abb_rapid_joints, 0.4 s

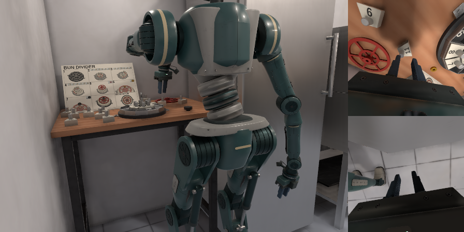R joints -8 29 -57 22 16 15 -138, 77 -428 442, 24 2 -97, 7 -100 0, 30. L joints 91 2 -102 52 -91 79 -101, 602 26 968, 15 8 -98, -47 88 0, 30. Torso joints 440. Base. Camera -743 468 1131, 91 -35 -22, -36 -93 -4
T_ROB_R: MoveAbsJ [-8.4,28.7,-57.3,21.7,16.0,15.5,-137.7], vmax, fine, tool0;
T_ROB_R: g_MoveTo 30.3;
T_ROB_L: MoveAbsJ [91.1,1.8,-102.3,51.6,-91.4,79.1,-101.2], vmax, fine, tool0;
T_ROB_L: g_MoveTo 29.8;
Set_torso [440.3];
Set_base [0.0,0.0,0.0];

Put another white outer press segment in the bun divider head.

T_ROB_R: MoveAbsJ [-8.5,28.6,-57.3,21.6,16.0,15.5,-137.8], vmax, fine, tool0;
T_ROB_L: MoveAbsJ [89.4,-1.6,-102.4,44.2,-92.0,77.1,-108.4], vmax, fine, tool0;
Set_base [-0.1,0.0,0.0];
